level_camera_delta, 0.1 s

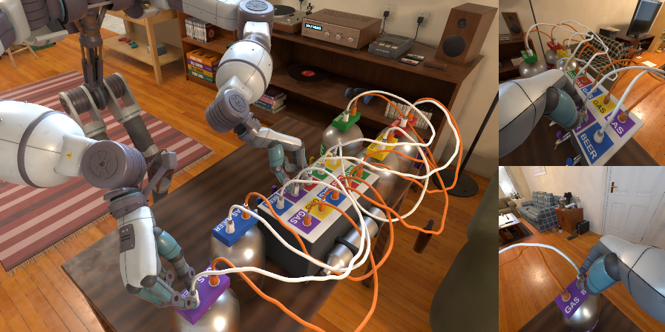R -108 528 313, 56 82 -8, -15 1 -99, 0, tips 19 45 153, 25 73 155, 9 56 78. L 110 578 643, 25 84 -48, -87 -2 -49, 0, tips 21 -45 153, 25 -73 156, 9 -56 78. Base. Camera 781, -1 63 78, 100 1 0

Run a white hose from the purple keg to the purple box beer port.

R502517496501500501500t508540481i507460479m500500500 L503516498501500501500t506460480i507541478m500500500 B500500500
